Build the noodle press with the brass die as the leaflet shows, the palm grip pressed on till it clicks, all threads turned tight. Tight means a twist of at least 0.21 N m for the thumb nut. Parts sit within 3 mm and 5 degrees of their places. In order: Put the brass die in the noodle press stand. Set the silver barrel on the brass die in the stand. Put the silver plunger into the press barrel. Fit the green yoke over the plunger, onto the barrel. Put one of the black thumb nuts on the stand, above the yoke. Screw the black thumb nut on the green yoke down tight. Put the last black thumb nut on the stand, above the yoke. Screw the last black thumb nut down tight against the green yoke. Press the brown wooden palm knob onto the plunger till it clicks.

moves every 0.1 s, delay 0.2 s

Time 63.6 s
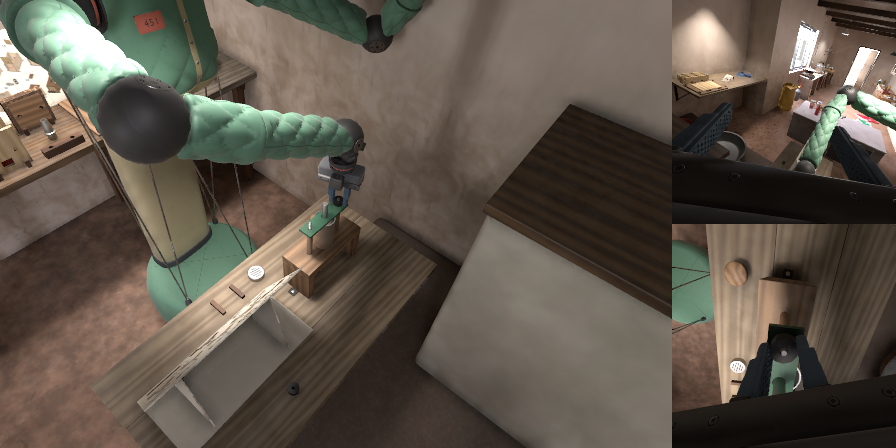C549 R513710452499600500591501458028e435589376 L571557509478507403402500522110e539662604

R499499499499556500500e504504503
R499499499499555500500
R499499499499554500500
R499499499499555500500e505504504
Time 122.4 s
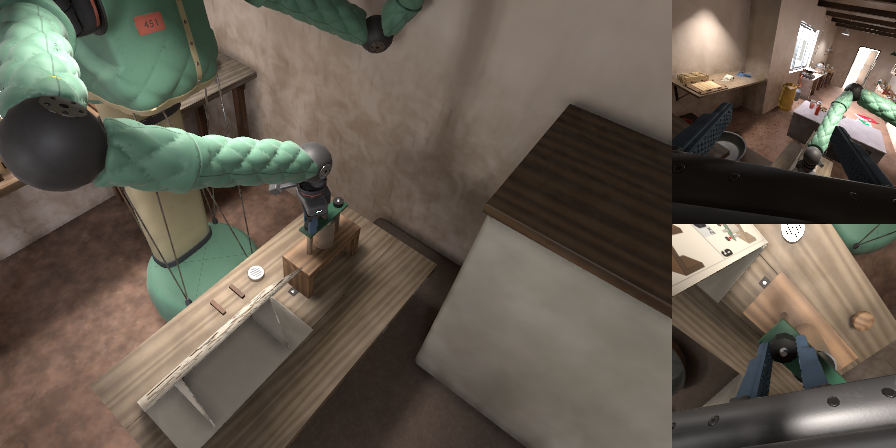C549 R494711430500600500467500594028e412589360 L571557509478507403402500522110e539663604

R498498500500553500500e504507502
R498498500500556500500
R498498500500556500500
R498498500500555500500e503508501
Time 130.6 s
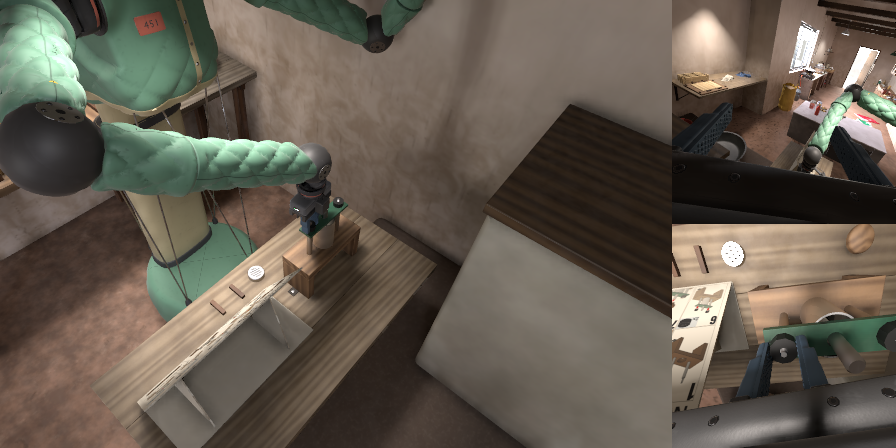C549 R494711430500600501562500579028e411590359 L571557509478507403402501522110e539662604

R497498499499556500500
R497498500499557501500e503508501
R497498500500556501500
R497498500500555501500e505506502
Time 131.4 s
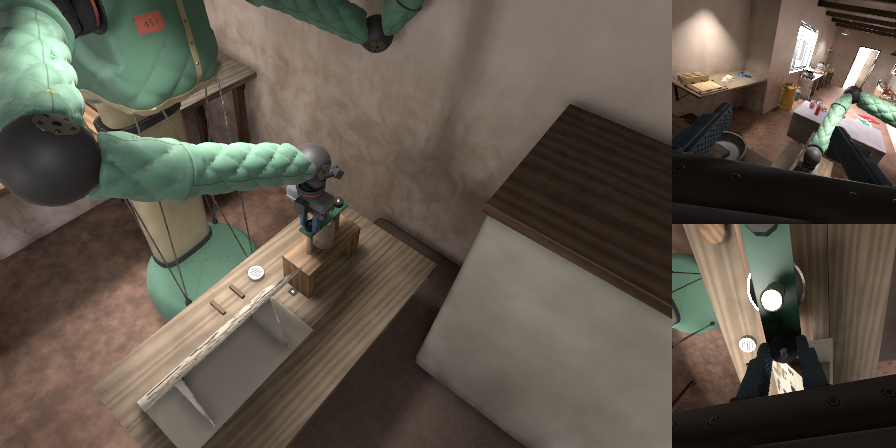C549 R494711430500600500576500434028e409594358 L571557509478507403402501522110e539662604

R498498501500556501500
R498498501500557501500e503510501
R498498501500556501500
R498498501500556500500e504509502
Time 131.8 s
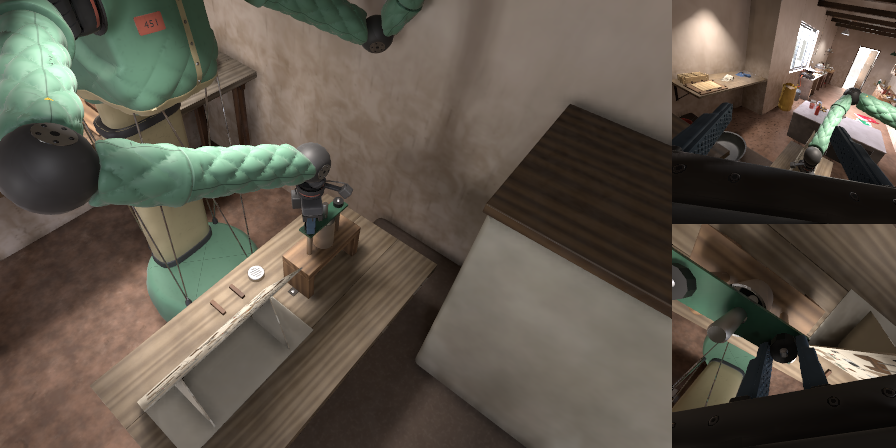C549 R494711430500600500505500400028e408597357 L571557509478507403402500522110e539663604

R498498500500556500500
R498498500500556500500e501510500
R498498500500556500500
R499498500500557500500e502512501
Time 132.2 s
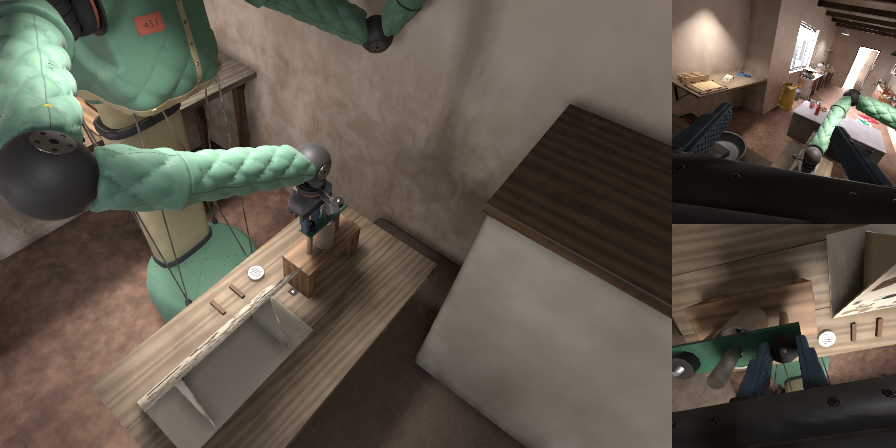C549 R494711430500600500431500427028e407599357 L571557509478507403402500522110e539663604

R499498500500557500500
R499498500500556500500e503510501
R499498500500556500500
R499498500500553500500e502510501
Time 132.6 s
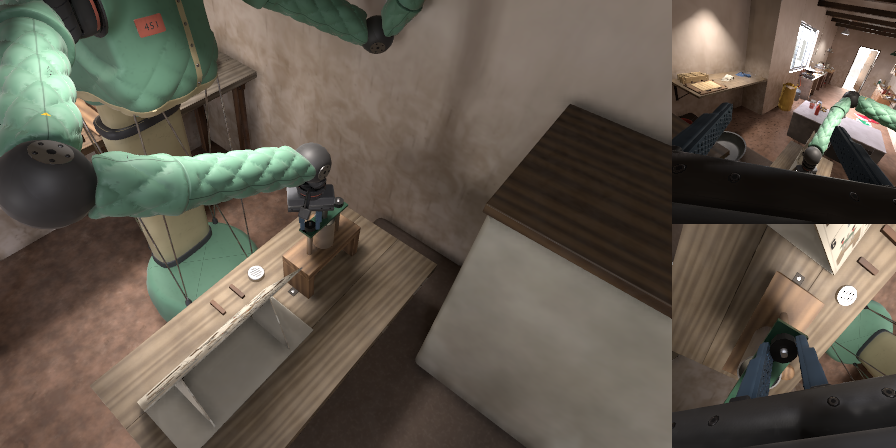C549 R494711430500600500400500500028e406603356 L571557509478507403402500522110e539663604

R499498500500534500500
hold
hold
hold
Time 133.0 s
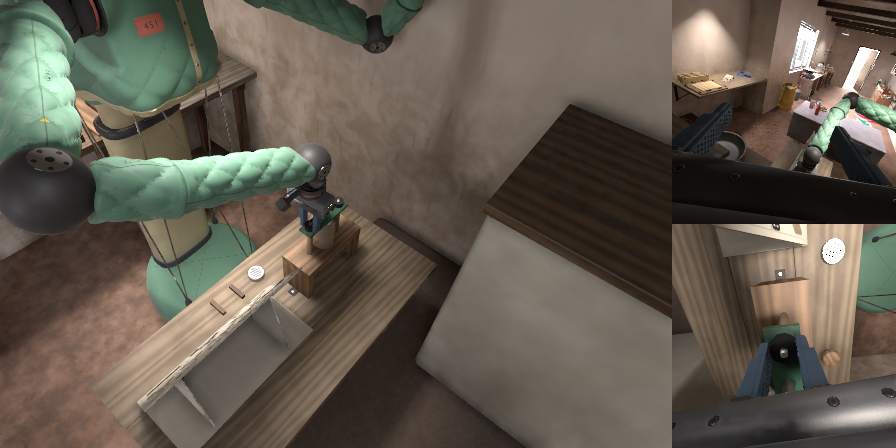C549 R494711430500600500417500556028e405605355 L571557509478507403402500522110e539663604

R499498500500500500520
hold
hold
hold
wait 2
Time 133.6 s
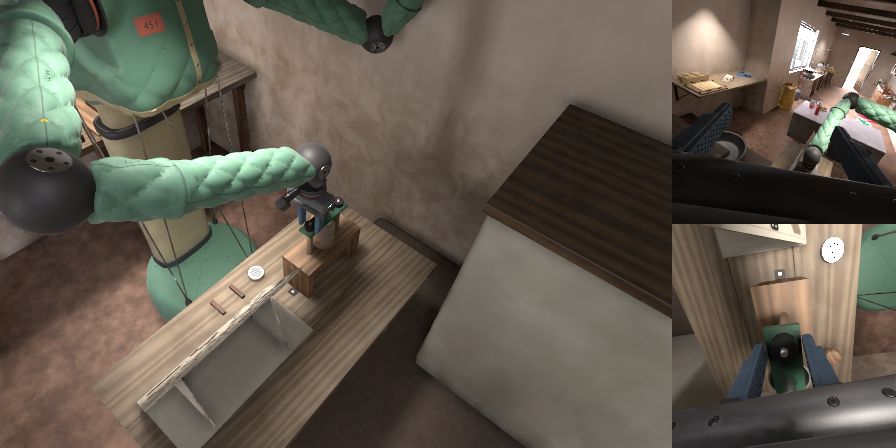C549 R494711430500600500417500556048e405605355 L571557509478507403402500522110e539663604

R498499499500488500500
R498499499500467500500e508496503
R498499500500451500500
R498499501500445500500
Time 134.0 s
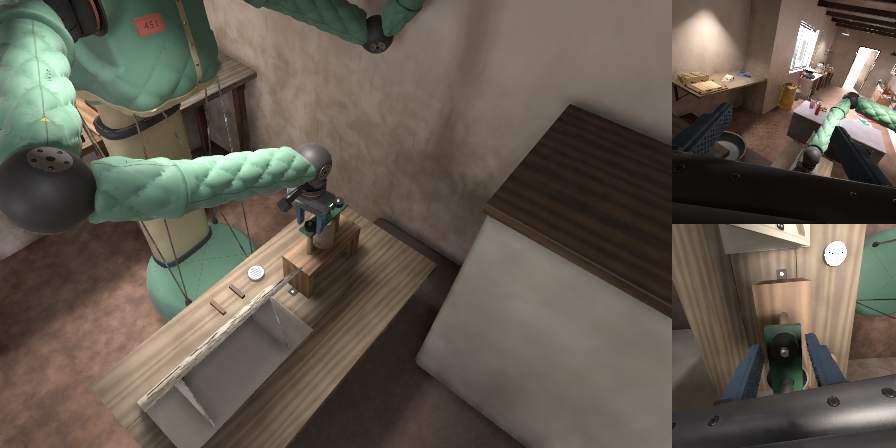C549 R494711430500600500411500546048e405605355 L571557509478507403402500522110e539663604

R498499500500443500500e506497503
R499498500500443500500
R499498500500444500500e509495505
R498499500500444500500
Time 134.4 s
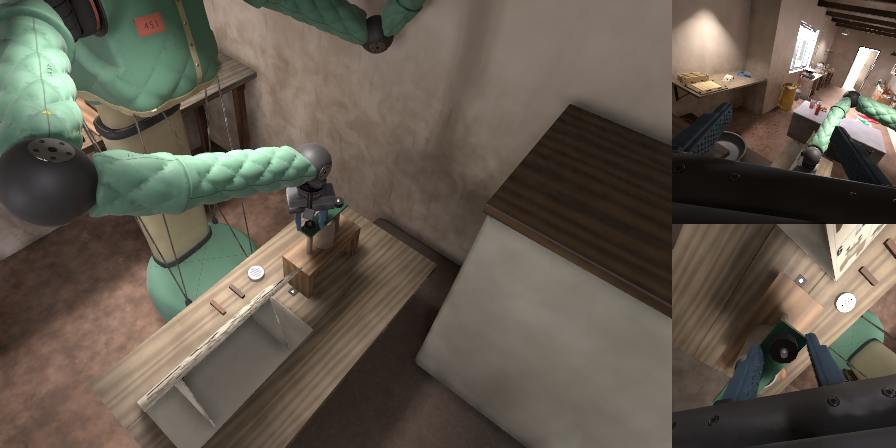C549 R494711430500600500405500469048e406602356 L571557509478507403402500522110e539663604

R498499500501443500500e506496503
R498499500501444500500
R498498499500445500500e507497504
R498499499500444500500
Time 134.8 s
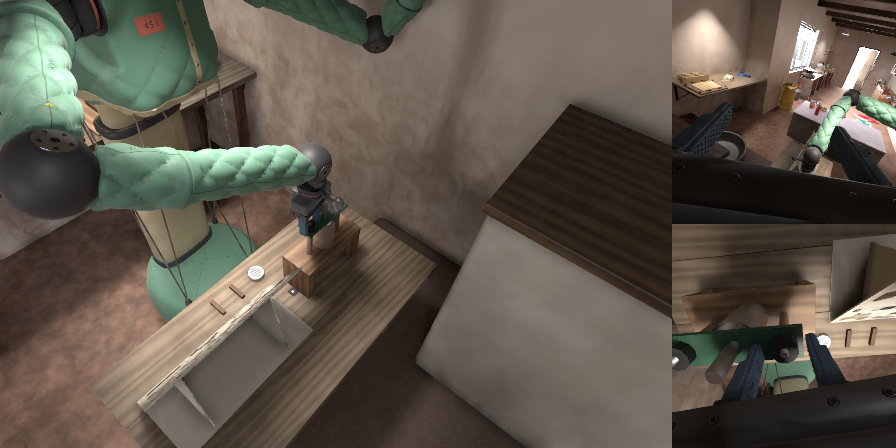C549 R494711430499600500457500410048e408599357 L571557509478507403402500522110e539663604

R499498500500444500500e506496503
R499499500501444500500
R498499500501443500500e507496504
R498499500500444500500
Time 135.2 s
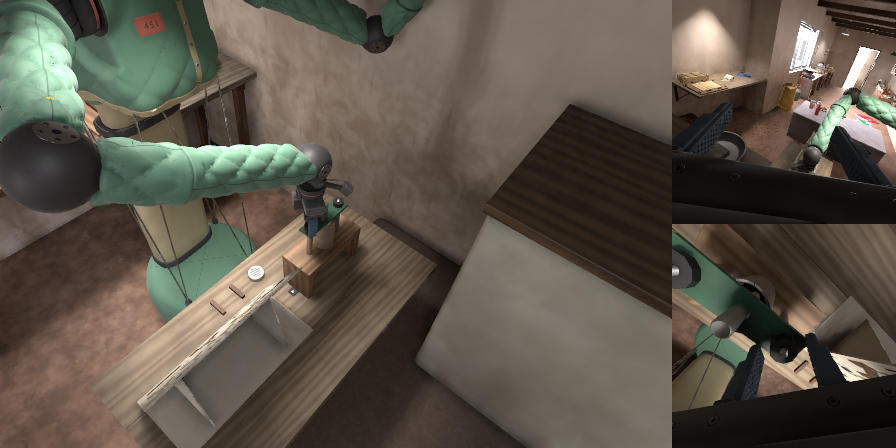C549 R494711430499600500535500406048e409597357 L571557509478507403402500522110e539663604

R498498500500444499500
R498499500501444500500e507499504
R498499500501443500500
R499498500500444500500
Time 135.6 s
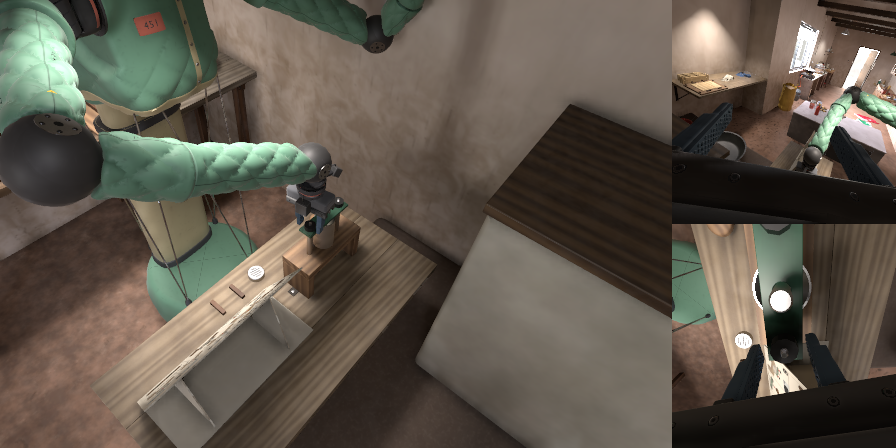C549 R494711430500600500592500460048e410594358 L571557509478507403402500522110e539663604

R498499500500443500500e508500505
R499498500500443500500
R498498500500445500500e505499503
R498499500500443500500
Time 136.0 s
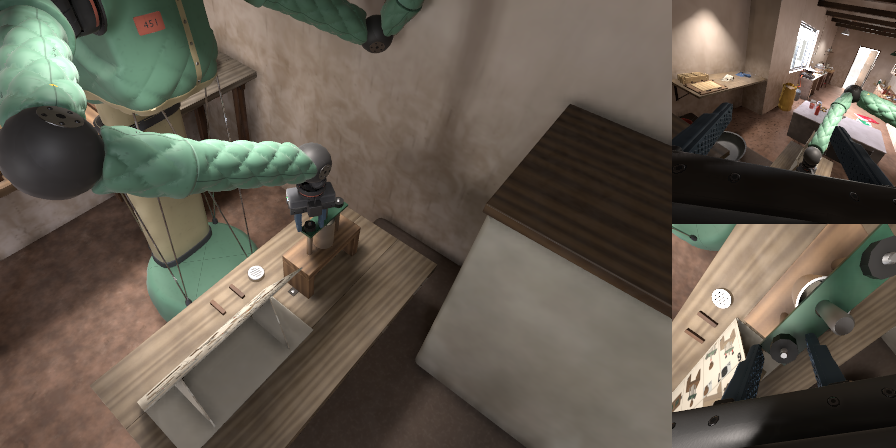C549 R494711430499600500595501530048e411592359 L571557509478507403402500522110e539663604

R499499500501444500500e507500504
R499498500501443500500
R499498499500444500500
R497500500500445500500e505501503
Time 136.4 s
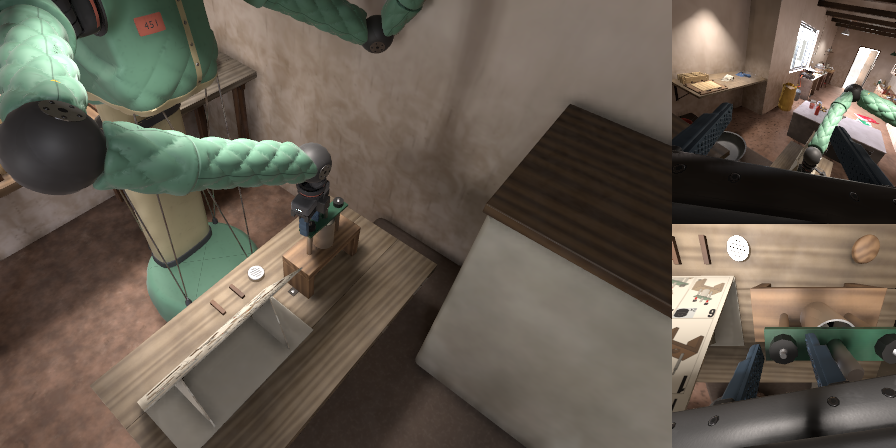C549 R494711430500600500535500594048e411590360 L571557509478507403402500522110e539663604

R498499500500455500500
R499499500500478500500
R499498500
hold
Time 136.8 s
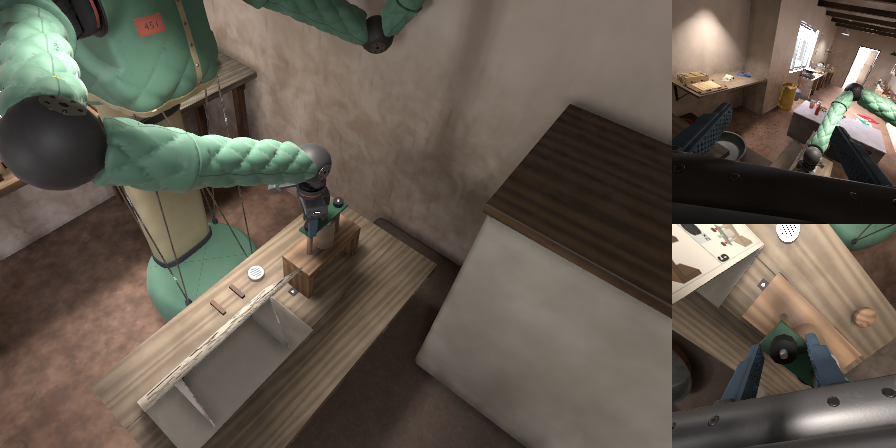C549 R494711430499600500468500595048e412589360 L571557509478507403402500522110e539663604

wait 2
R499498500500500500460
R499498500500500500460
R499499500500500500460
R498499500500500499490
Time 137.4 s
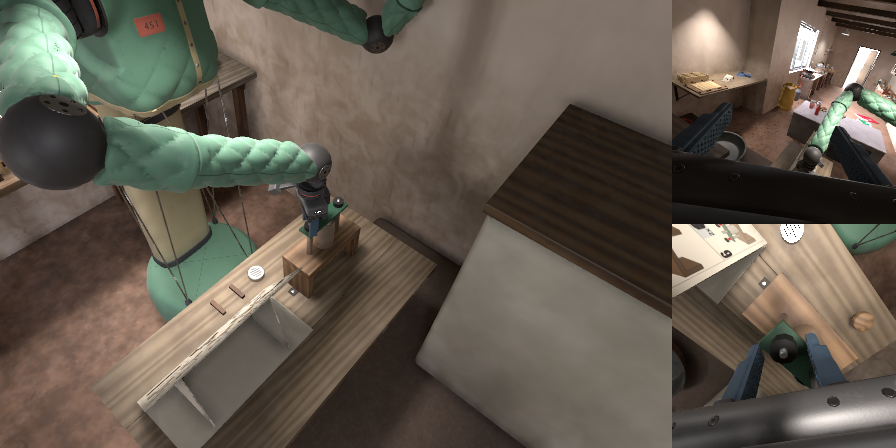C549 R494711430499600500467500594042e412589360 L571557509478507403402500522110e539663604

R498499500500503500490
R498499500500521500490
R498499500500541500500e505506502
R498499500500552500500
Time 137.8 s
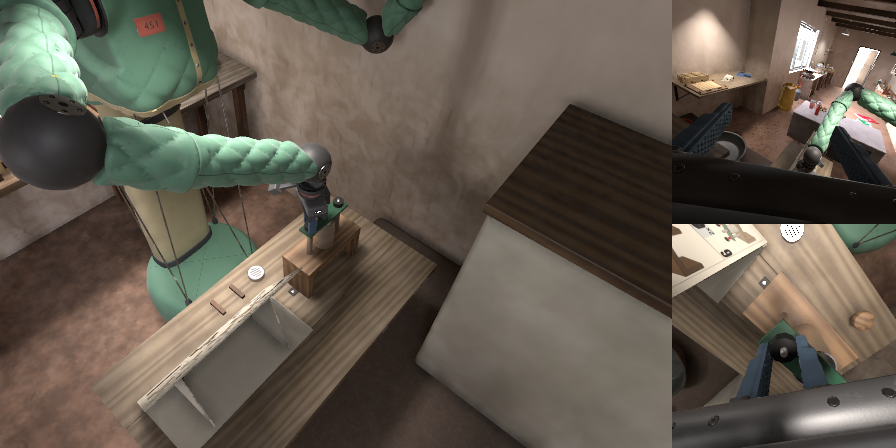C549 R494711430500600500467500594028e412589360 L571557509478507403402500522110e539663604

R498499500500555500500
R499499500500554500500e503509501
R499499500499554500500
R499499500499554500500
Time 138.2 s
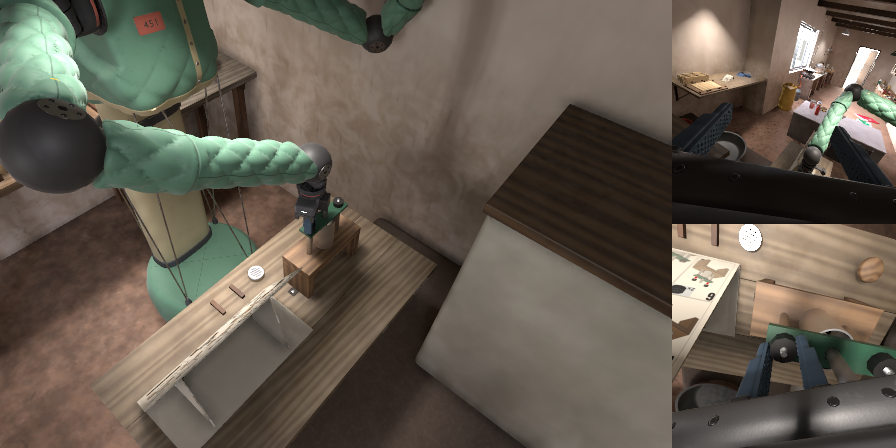C549 R494711430499600500534500594028e411590359 L571557509478507403402500522110e539663604

R499499500499554500500e502508500
R499499500500555500500
R499499500499555500500e502507500
R499499500499554500500
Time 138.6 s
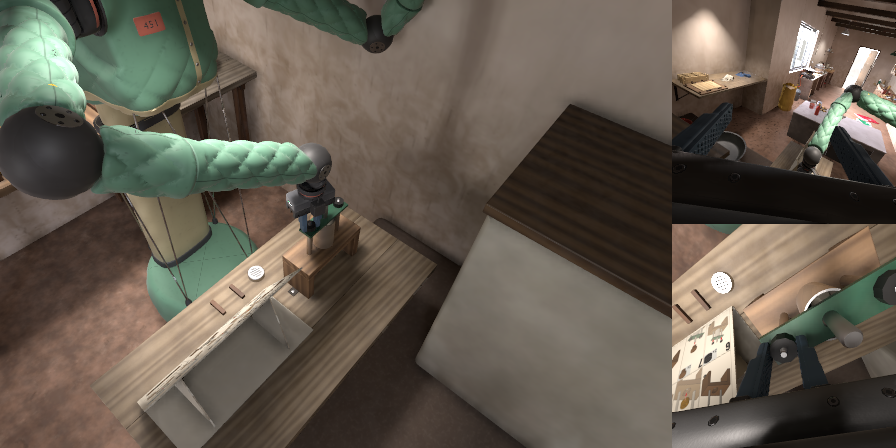C549 R494711430500600500590500544028e411592359 L571557509478507403402500522110e539663604

R499499500499554500500e505507502
R499499500500553500500
R499499500500553500500e503508501
R499499499500555500500
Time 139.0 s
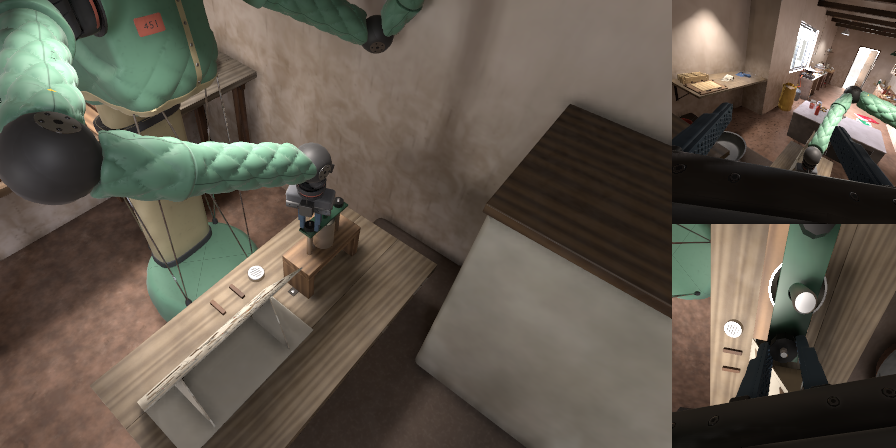C549 R494711430500600500594500467028e410594358 L571557509478507403402500522110e539663604

R499499499500554500500
R499499499500555500500e501509500
R499499499499555500500
R499499499499554500500
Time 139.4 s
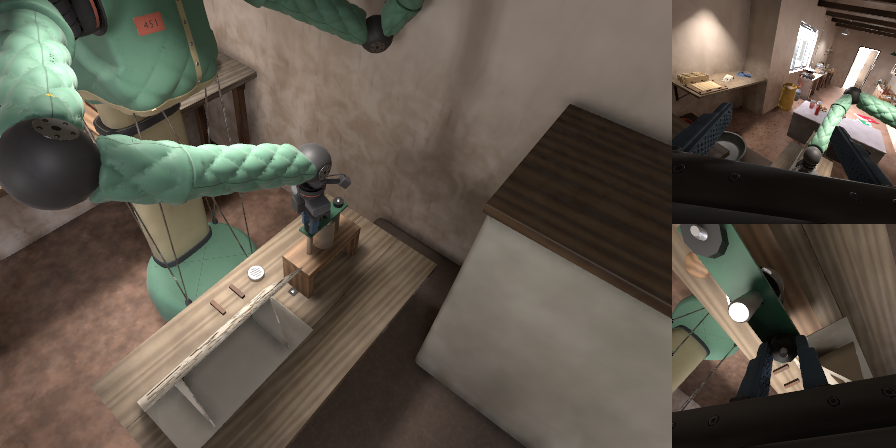C549 R494711430500600500545500411028e409596357 L571557509478507403402500522110e539663604

R499499499500555500500e501511500
R498499499500555500500
R498499499499553500500e503507501
R498499499499554500500
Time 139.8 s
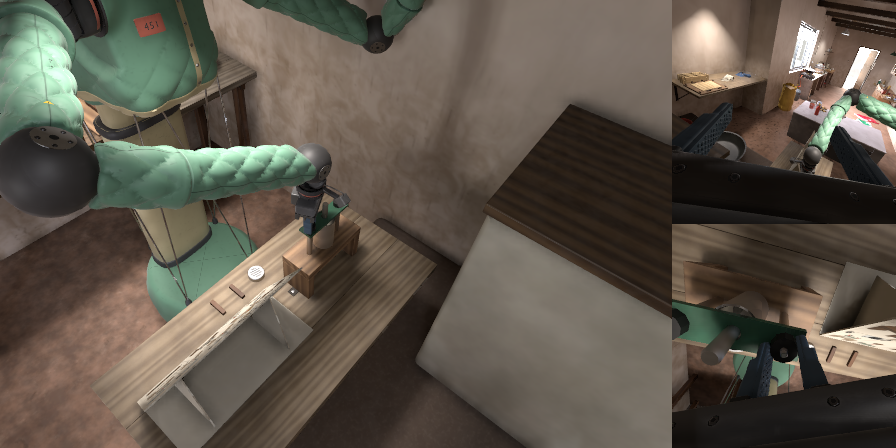C549 R494711430500600500468500405028e407598357 L571557509478507403402500522110e539663603

R498499499499554500500
R498499499499555500500e502512501
R498499499499555500500e504508502
R498499499499554501500
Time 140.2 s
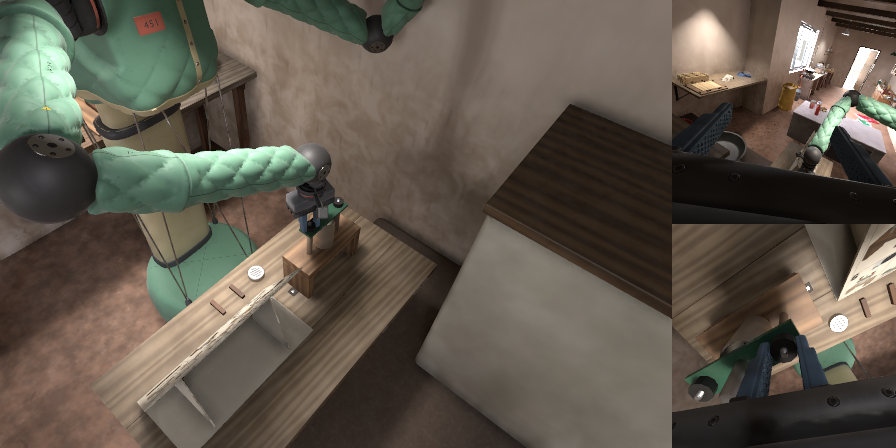C549 R494711430500600500411500453028e406601356 L571557509478507403402500522110e539663604

R498499500500551501500e504509502
R498499500500535500500
R498499500500515500490
R498499500500504500490
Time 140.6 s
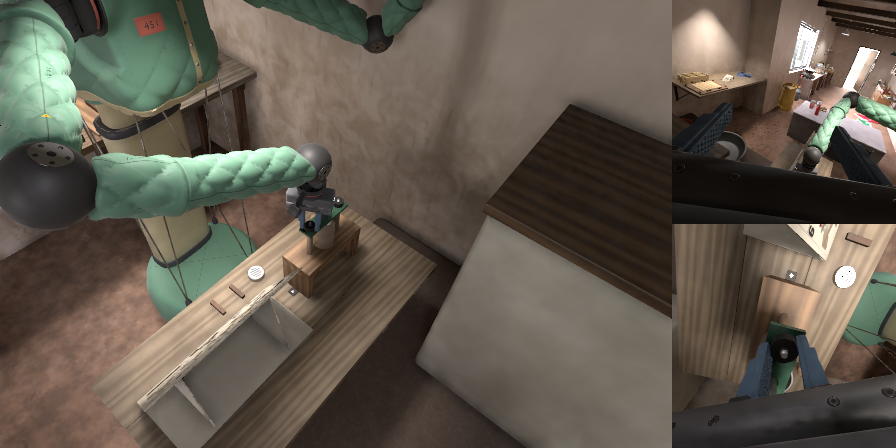C549 R494711430500600500404500526029e405604356 L571557509478507403402500522110e539663604

R498499500500502500490
R498499500500501500500
hold
hold
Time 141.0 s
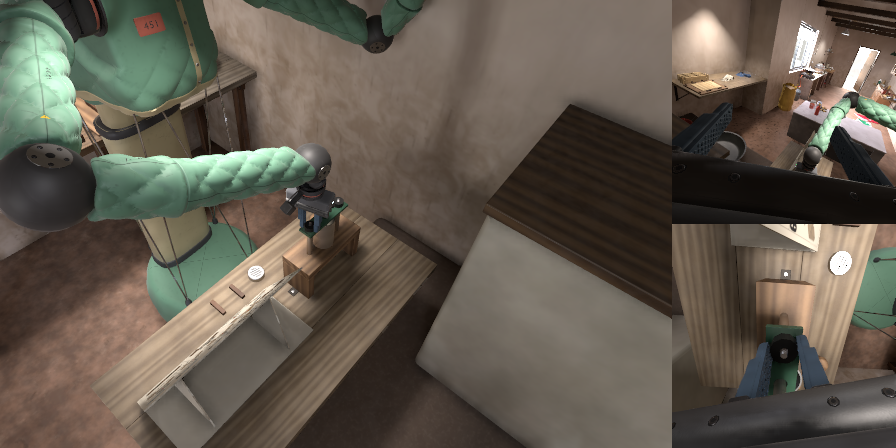C549 R494711430500600500408500538029e405604356 L571557509478507403402500522110e539663604

R498499500500501500510
R498499500500501500509
hold
hold
hold
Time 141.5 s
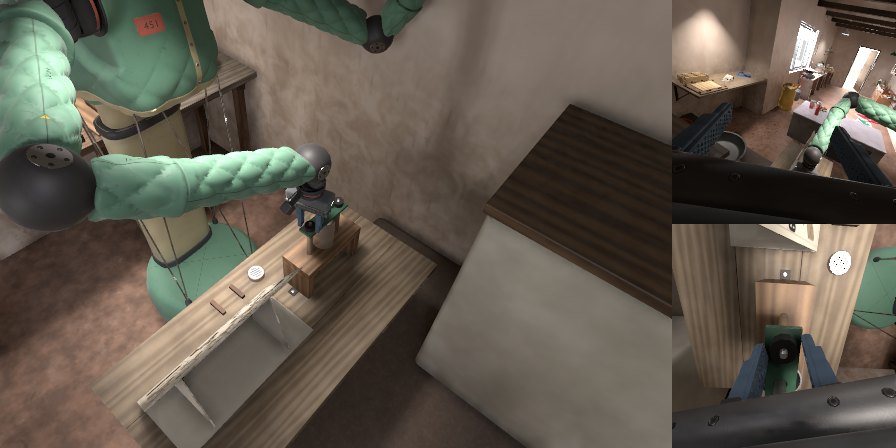C549 R494711430500600500408500539038e405604356 L571557509478507403402500522110e539663604

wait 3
R498489501
R498477504499499500504
R498463512497495500500
R498453521494491499508e518471511
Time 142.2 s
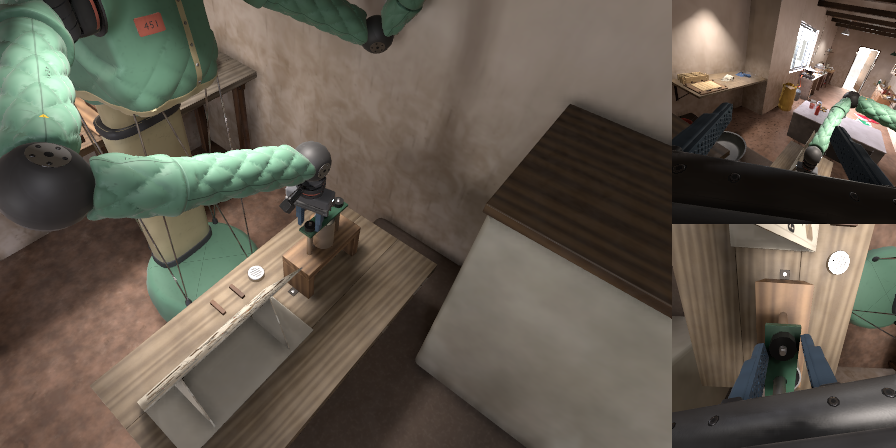C549 R494709430500600500408500539038e405604355 L571557509478507403402500522110e539663604

R498451527492488499500e524465516
R498453531491487499504
R497470533490487500500
R497487533490486500505
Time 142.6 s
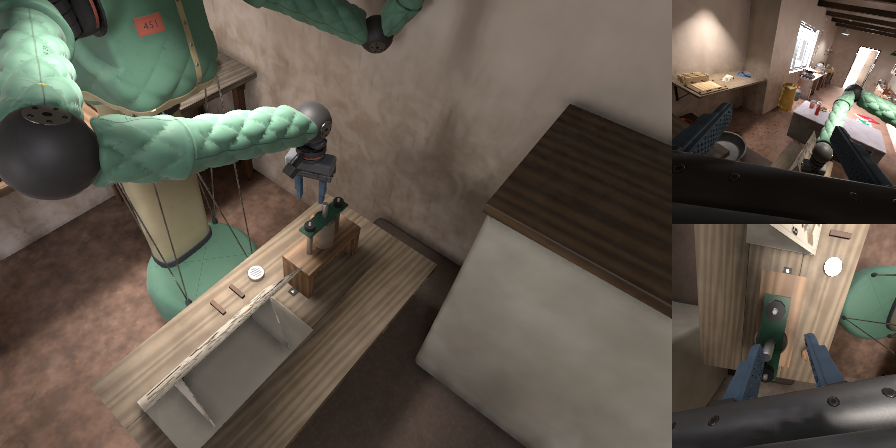C549 R494690439501600491404504526050e410591359 L571557509478507403402501522110e539663604

R497510534490485500500
R498528533490485499504e547510534
R498541532490486499500e548519536
R499545530491487499504e545525536
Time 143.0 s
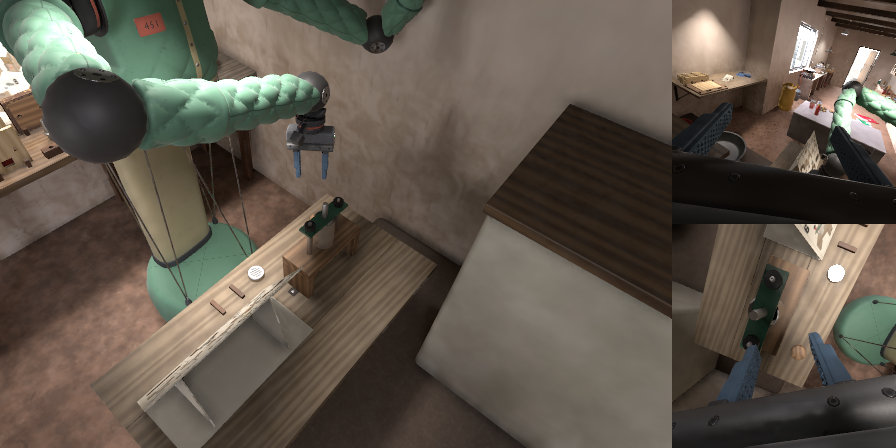C549 R494689453504597477400506505059e424584368 L571557509478507403402500522110e539663603

R498548528492489499500e541530536
R498548527492488499503e535539532
R497549527492488499500e527558527 Le500503496
R498548527492488499504e518574523
